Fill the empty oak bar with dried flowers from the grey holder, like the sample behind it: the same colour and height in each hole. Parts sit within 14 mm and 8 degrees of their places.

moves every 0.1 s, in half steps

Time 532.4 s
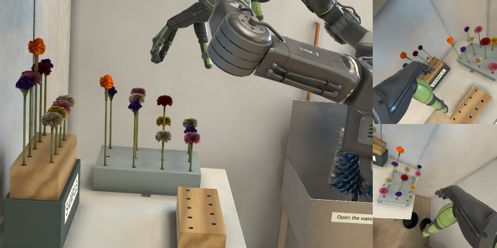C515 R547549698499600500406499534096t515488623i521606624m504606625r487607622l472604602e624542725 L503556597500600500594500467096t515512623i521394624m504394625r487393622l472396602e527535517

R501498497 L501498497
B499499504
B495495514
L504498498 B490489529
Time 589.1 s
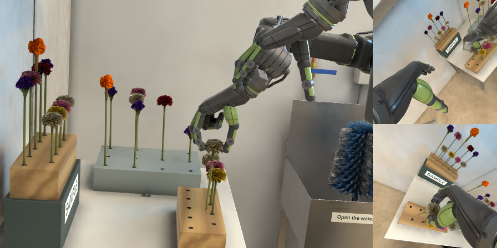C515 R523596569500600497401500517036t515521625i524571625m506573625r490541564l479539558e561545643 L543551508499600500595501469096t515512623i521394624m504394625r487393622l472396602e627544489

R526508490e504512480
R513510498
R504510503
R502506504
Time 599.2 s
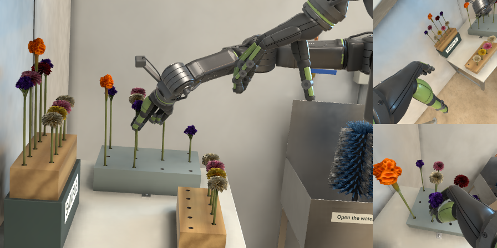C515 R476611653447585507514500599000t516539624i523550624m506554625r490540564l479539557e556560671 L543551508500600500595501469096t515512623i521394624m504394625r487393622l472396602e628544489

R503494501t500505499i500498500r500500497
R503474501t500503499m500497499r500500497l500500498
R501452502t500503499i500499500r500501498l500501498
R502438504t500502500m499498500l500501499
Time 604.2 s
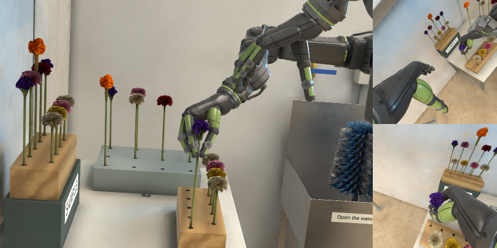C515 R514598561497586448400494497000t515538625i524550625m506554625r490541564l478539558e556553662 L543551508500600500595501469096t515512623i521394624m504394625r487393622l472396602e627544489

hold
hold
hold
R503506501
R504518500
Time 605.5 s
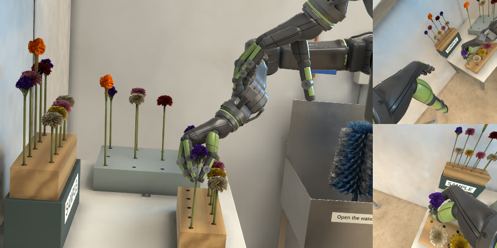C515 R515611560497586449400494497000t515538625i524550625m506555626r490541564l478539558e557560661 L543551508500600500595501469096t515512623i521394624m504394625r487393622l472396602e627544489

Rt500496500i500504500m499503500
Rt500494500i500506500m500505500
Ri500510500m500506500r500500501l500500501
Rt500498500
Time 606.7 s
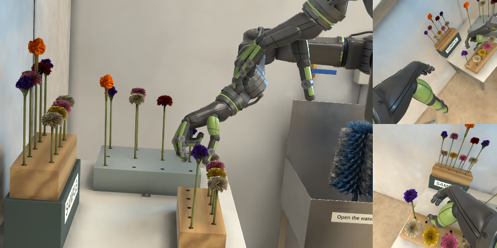C515 R513605581493589454400491499040t515520625i524575626m506575626r490541566l479539560e556556676 L543551508499600500595501469096t515512623i521394624m504394625r487393622l472396602e627544489

R476466598513508505500
R473470600515506504500
R468470600515506504500
R466470601513506505500t500499500
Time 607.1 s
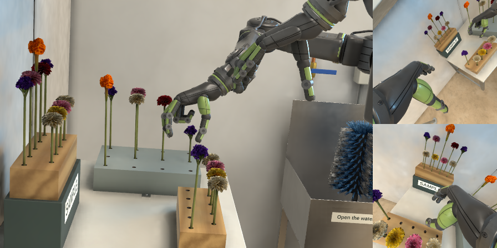C515 R506599603487593465401488504052t515513625i524581625m506581625r490541566l479539560e559549690 L543551508500600500595501469096t515512623i521394624m504394625r487393622l472396602e627544489

R466472601513508505500
R468474600513508505500
R467474598513506505500
R466476599513506505500
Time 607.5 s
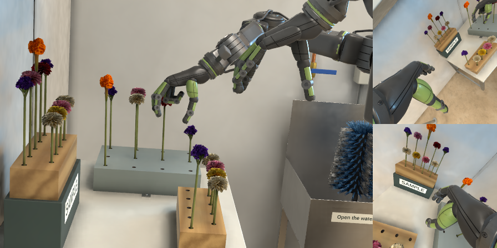C515 R499593624482595475402484507053t515513625i524581625m506581625r490541566l479539560e564546703 L543551508500600500595501469096t515512623i521394624m504394625r487393622l472396602e627544489

R464474600513508505500
R466474599513508505500
R466476601513508505500e523488533
R466478601515506504500e525486533
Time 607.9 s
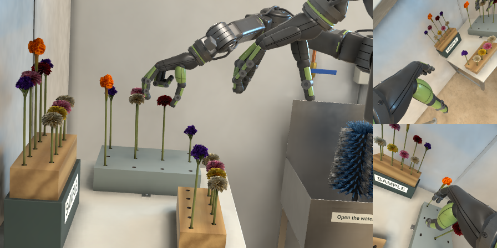C515 R490589647478597486403480511053t515513625i524581625m506581625r490541566l479539560e570543712 L543551508500600500595500469096t515512623i521394624m504394625r487393622l472396602e627544489

R466478601513506505500
R468478600513508505500
R469484602515508504500
R471488601513506505500
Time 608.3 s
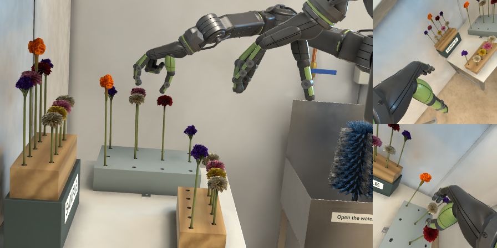C515 R483585669475597497404476514053t515513625i524581625m506581625r490541566l479539560e575542719 L543551508500600500595501469096t515512623i521394624m504394625r487393622l472396602e627544489

R474494597508506503500
R477496591
R483498575503504501500
R489500554
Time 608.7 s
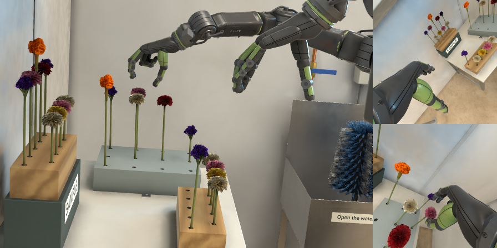C515 R478585687474597501405474516053t515513625i524581625m506581625r490541566l479539560e579544724 L543551508500600500595500469096t515512623i521394624m504394625r487393622l472396602e627544489

R494500534500502500500
R497498521
R499498512
R501498506
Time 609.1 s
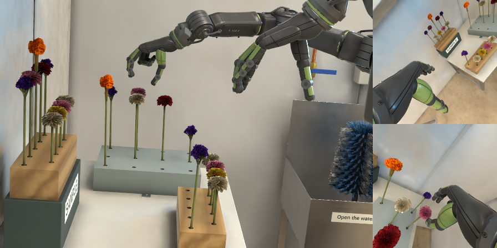C515 R476585692474597501405475516053t515513625i524581625m506581625r490541566l479539560e580545725 L543551508500600500595500469096t515512623i521394624m504394625r487393622l472396602e627544489

hold
hold
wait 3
R503498496
hold
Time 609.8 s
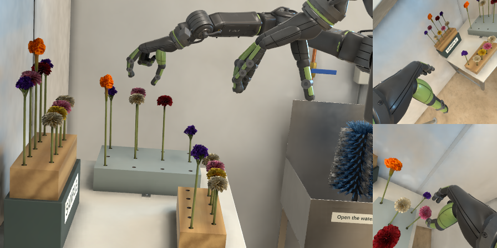C515 R476585692474597501405475517053t515513625i524581625m506581625r490541566l479539560e580545725 L543551508500600500595500469096t515512623i521394624m504394625r487393622l472396602e627544489

hold
hold
R504514498
R503530496e496502495
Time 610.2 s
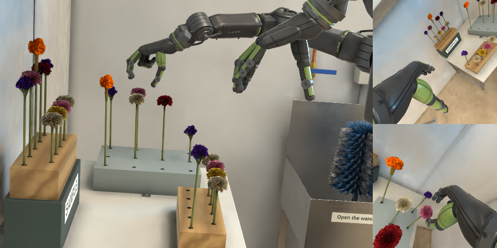C515 R477588691475597501405475517053t515513625i524581625m506581625r490541566l479539560e580545725 L543551508500600500595500469096t515512623i521394624m504394625r487393622l472396602e627544489

R501536497500502500500
R500532496t500501500
R499532498t500505500i500498500m500498500r500500499l500500499
R497524499t500501500i500499500m500499500r500499500l500500499
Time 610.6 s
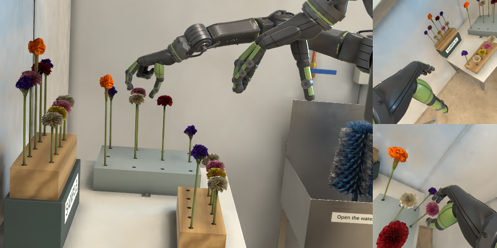C515 R476595691475597501405475517050t515515625i524580625m506580625r490541566l479539559e579547724 L543551508500600500595500469096t515512623i521394624m504394625r487393622l472396602e627544489

R498516501i500499500l500500501
R498506501t500499500l500500501
hold
hold
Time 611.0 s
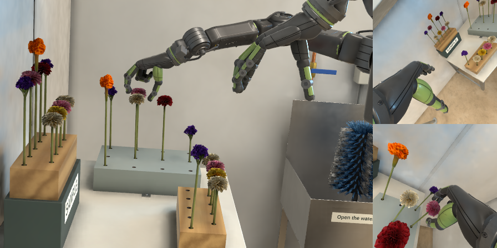C515 R475597691474597501405475517050t515514625i524580625m506580625r490540566l479539560e578548723 L543551508500600500595500469096t515512623i521394624m504394625r487393622l472396602e627544489

R504498500t500505500i500495500m500495500
hold
Rt500505500i500495500m500495500
Rt500505500i500495500m500495500
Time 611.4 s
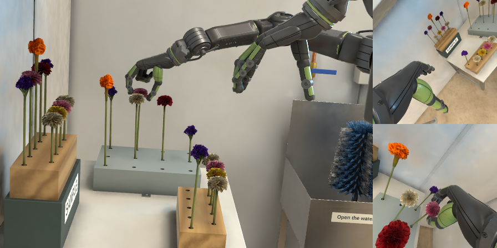C515 R475597691474597501405475517041t515519625i524575625m506575625r490540566l478539560e578548723 L543551508500600500595500469096t515512623i521394624m504394625r487393622l472396602e627544489

Rt500504500i500495500m500495500
Rt500499500i499500500m500495500
Rt500503499i500499499m500499499
Rt501507498i500498499r500501498l500500498
Rt501507499r500500497l501500497
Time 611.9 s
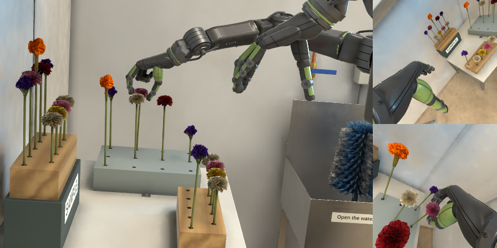C515 R475597691475597501405475517037t515520624i524573625m506572625r490540566l478539559e578548723 L543551508500600500595500469096t515512623i521394624m504394625r487393622l472396602e627544489

R502498499t500505500m500498500r500500497
Rt500504500i499497500r500500497l501501498
Rr500501498l500501498
Rr500501498
R503494501
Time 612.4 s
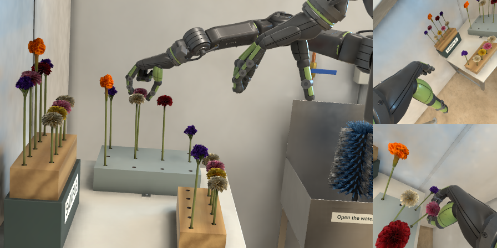C515 R475597691475597501405475517036t515521625i523573625m506571625r490541561l479540555e578548723 L543551508500600500595500469096t515512623i521394624m504394625r487393622l472396602e627544489

R503474501t500503500i500498500m500499500
R502452499t500502500r500500501
R502436499l500500501
R504428498
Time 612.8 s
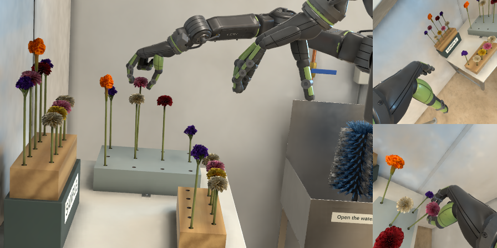C515 R475587691474597501405475517036t515521625i524572626m506571626r490541562l479540556e578545723 L543551508500600500595500469096t515512623i521394624m504394625r487393622l472396602e627544489

R506430495i500499500r500500501
R512440488l501500501
R525454468r500500501
R537464447t500501499m500500499
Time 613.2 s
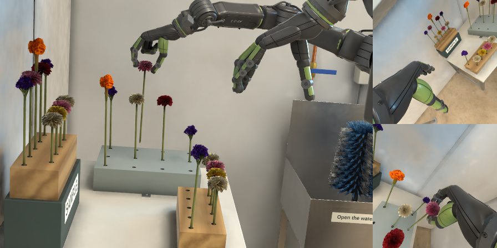C515 R479575686474597501405475517036t515521625i524572626m506571626r490541563l479540557e579541723 L543551508500600500595500469096t515512623i521394624m504394625r487393622l472396602e627544489

R539474424
R533482407r500500501e479478470
R525490395l500499501e467476454
R519494391e462480445
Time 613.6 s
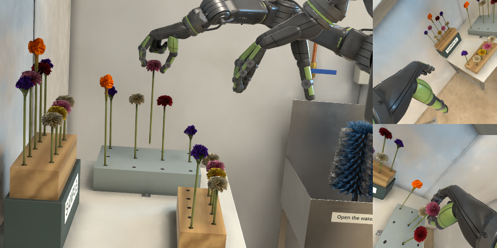C515 R485572665474597501405474517036t515521624i524572626m506571625r490541564l479539558e575536718 L543551508500600500595500469096t515512623i521394624m504394625r487393622l472396602e627544489

R520498390e462484440
R527500394e463486438
R534502395e467486436
R537502398
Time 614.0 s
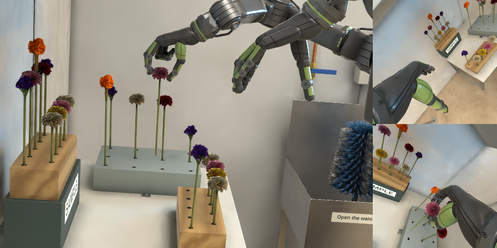C515 R491573641474597501405474517036t515521624i524572626m506571625r490541564l479539558e568533704 L543551508500600500595500469096t515512623i521394624m504394625r487393622l472396602e627544489

R537502398
R537502398500498500500
R538504399
R538504399
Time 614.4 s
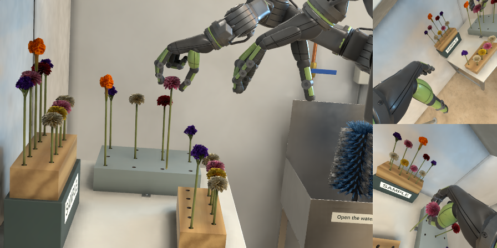C515 R499574618474597501405474517036t515521624i524572626m506571625r490541564l479539558e562531688 L543551508500600500595500469096t515512623i521394624m504394625r487393622l472396602e627544489

R540504399
R540504399
R541504400
R539502401
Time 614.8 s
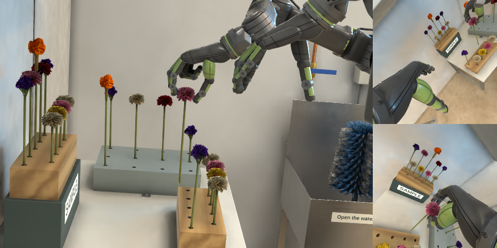C515 R508575595474597501405474517036t515521624i524572626m506571625r490541564l479539558e560530669 L543551508500600500595500469096t515512623i521394624m504394625r487393622l472396602e627544489

R538502404
R537504411
R530506428499500503500
R521508448e508518443
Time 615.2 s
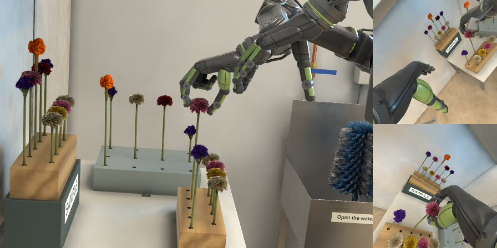C515 R514577577474596501405474517036t515521624i524572626m506571625r490541564l479539558e562531650 L543551508500600500595501469096t515512623i521394624m504394625r487393622l472396602e627544489

R511510472e501526466
R503512492e497526484
R499510503e495524494
R500504504e496518495
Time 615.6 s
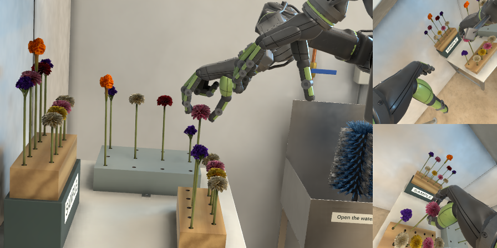C515 R515579574474596501405474517036t515521624i524572626m506571625r490541564l479539558e562536646 L543551508500600500595500469096t515512623i521394624m504394625r487393622l472396602e627544489

R502502504e498510496
Re500504496
hold
hold
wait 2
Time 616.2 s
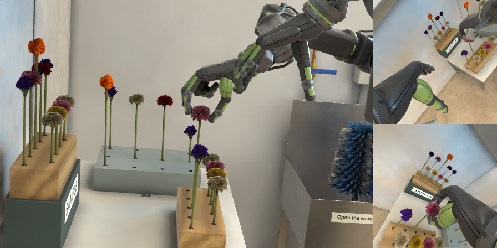C515 R515580574473596501405474517036t515521624i524572626m506571625r490541564l479539558e562537646 L543551508500600500595501469096t515512623i521394624m504394625r487393622l472396602e627544489

R501498506
hold
R503498505
hold
hold
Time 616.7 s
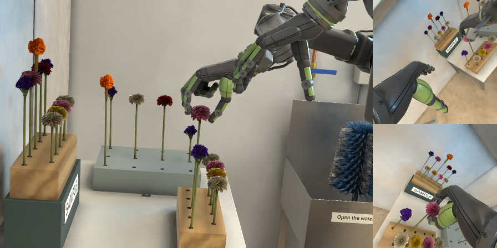C515 R515580574473596501405474517036t515521624i524572626m506571625r490541564l479539558e561537647 L543551508500600500595501469096t515512623i521394624m504394625r487393622l472396602e627544489

hold
R500500496
R499502485e503518479
R499504480e503524470
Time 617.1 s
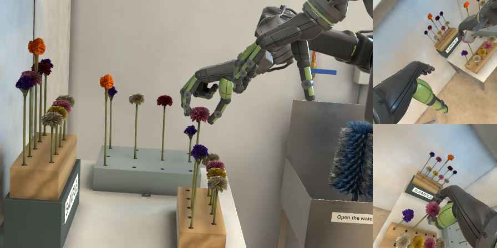C515 R514580572474596501405474517036t515521624i524572626m506571625r490541564l479539558e562538645 L543551508500600500595501469096t515512623i521394624m504394625r487393622l472396602e627544489

R500506482e504522476
R500502487500500500500e505514478
R501502493
R502502499
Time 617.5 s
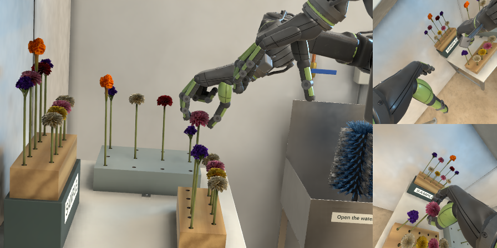C515 R514582569474597502405474517036t515521624i524572626m506571625r490541564l479539558e562541641 L543551508500600500595500469096t515512623i521394624m504394625r487393622l472396602e627544489

R502506504
R502508504
R502510504
R502508504
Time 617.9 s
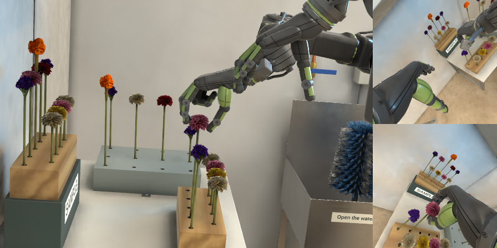C515 R514583569474596502405474517036t515521624i524572626m506571625r490541564l479539558e562542641 L543551508500600500595501469096t515512623i521394624m504394625r487393622l472396602e627544489

R503506505
hold
hold
hold
R504506513494500501500
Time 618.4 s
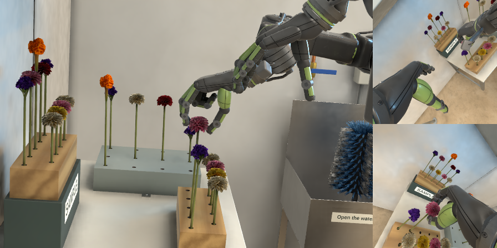C515 R514585569474596501405474517036t515521624i524572626m506571625r490541564l479539558e562543641 L543551508500600500595501469096t515512623i521394624m504394625r487393622l472396602e627544489

R507518523487500502500
R504530527487500502500
R502536523489500501500
R502538514
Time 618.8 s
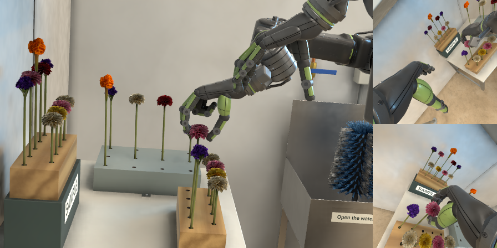C515 R514591574473596493405474519036t515521624i524572626m506571625r490541564l479539558e559547649 L543551508500600500595500469096t515512623i521394624m504394625r487393622l472396602e627544489

R503534507
R504526503498500501500
R502516504
R502506504t500501500i500499500
